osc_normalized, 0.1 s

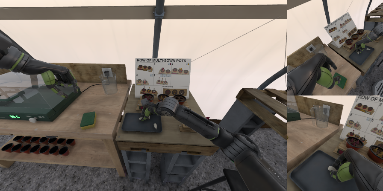R 497 34 22, -8 44 -90, 98 19 1, 3, tips 15 32 124, 16 57 127, 6 44 69, -10 41 61, -22 40 55. L 403 307 252, -10 -24 -97, -94 34 1, 12, tips 15 -28 124, 15 -66 125, 6 -43 75, -10 -40 66, -21 -39 60. Base. Camera 112 5 460, 81 5 -59, 6 -100 0

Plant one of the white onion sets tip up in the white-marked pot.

[0.000, 0.000, 0.018, 0.000, 0.000, 0.000, 1.00, 0.000, 0.000, 0.000, 0.000, 0.000, 0.000, 0.000, 0.000, 0.000, 0.000, 0.000, 0.000, 0.000, 0.000, 0.000, 0.000, 0.000, 0.000, 0.000, 0.000, 0.000, 0.75, 0.000, 0.000, 0.000, 0.000, 0.000, 0.000, 0.000, 0.000, 0.000, 0.000, 0.000, 0.000, 0.000, 0.000, 0.000, 0.000, 0.000, 0.000]
